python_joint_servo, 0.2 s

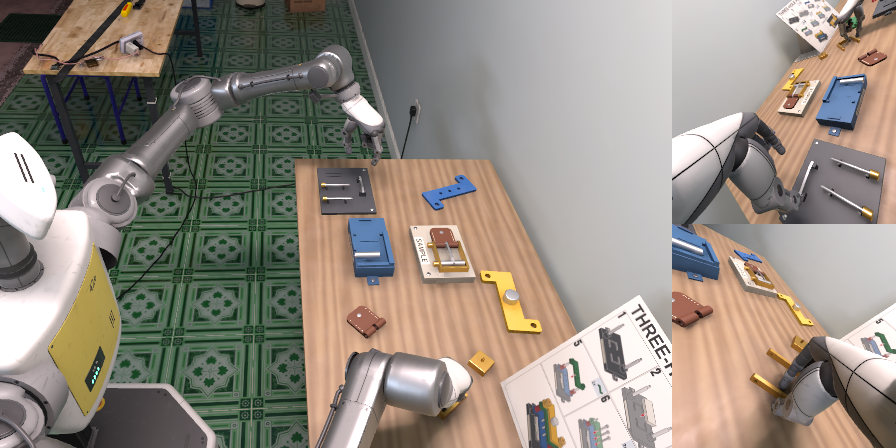R joints 80 51 -66 100 74 -60 31, 723 -85 18, 0 0 -100, 78 62 0, 7, tips 16 34 134, 17 67 135, 7 47 80, -11 43 71. L joints 51 87 -26 90 103 -76 -14, 630 522 113, 0 0 -100, -85 53 0, 37, tips 13 -14 134, 16 -87 136, 7 -47 80, -11 -43 72. Torso joints 468. Base. Camera 473 -526 870, 8 72 -69, 100 -4 7
right.servo_j([1.392, 0.886, -1.159, 1.750, 1.288, -1.056, 0.546])
right.gripper.move(0.007)
right.move_thumb(0.016, 0.034, 0.134)
right.move_index(0.017, 0.067, 0.135)
right.move_middle(0.007, 0.047, 0.080)
right.move_ring(-0.011, 0.043, 0.071)
left.servo_j([0.893, 1.511, -0.450, 1.577, 1.797, -1.330, -0.237])
left.gripper.move(0.037)
left.move_thumb(0.013, -0.014, 0.134)
left.move_index(0.016, -0.087, 0.136)
left.move_middle(0.007, -0.047, 0.080)
left.move_ring(-0.011, -0.043, 0.072)
torso.move(0.468)
base.move(0.000, 0.000, 0.000)

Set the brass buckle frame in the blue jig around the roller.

right.gripper.move(0.001)
right.move_thumb(0.017, 0.039, 0.134)
right.move_index(0.017, 0.063, 0.135)
left.move_thumb(0.012, -0.014, 0.134)
